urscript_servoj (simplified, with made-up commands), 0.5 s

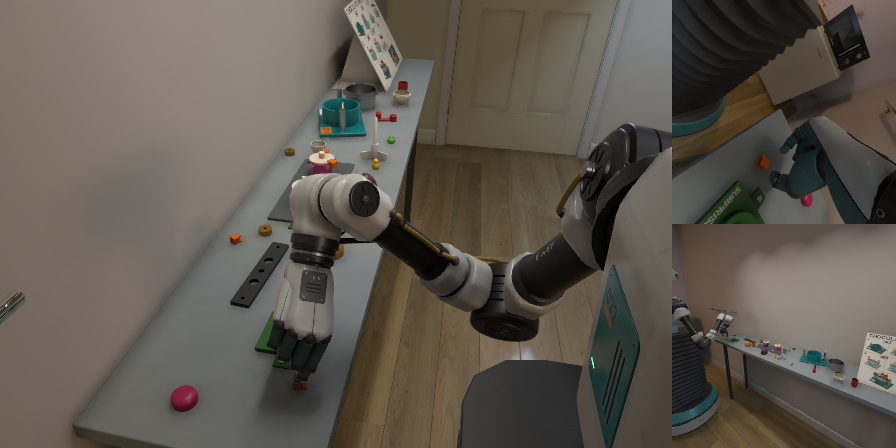R joints 14 27 130 76 -108 -73, 388 -177 851, 30 11 -95, -34 94 0, 17, tips 15 25 125, 15 69 125, 6 44 75, -10 40 66, -21 39 60. Torso joints 279. Base. Camera 221 299 1403, 19 -82 -55, -97 -23 0
servoj([0.2516, 0.4704, 2.2607, 1.3246, -1.8891, -1.2676])
rq_move(210)
set_thumb([0.015, 0.025, 0.125])
set_index([0.015, 0.069, 0.125])
set_middle([0.006, 0.044, 0.075])
set_ring([-0.010, 0.040, 0.066])
set_little([-0.021, 0.039, 0.060])
set_torso([0.279])
set_base([0.000, 0.000, 0.0000])

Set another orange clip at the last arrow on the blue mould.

servoj([0.2243, 0.4385, 2.2304, 1.2722, -1.8816, -1.3240])
set_index([0.015, 0.070, 0.125])
set_middle([0.006, 0.044, 0.074])
set_ring([-0.010, 0.041, 0.066])
set_base([0.000, 0.000, 0.0002])
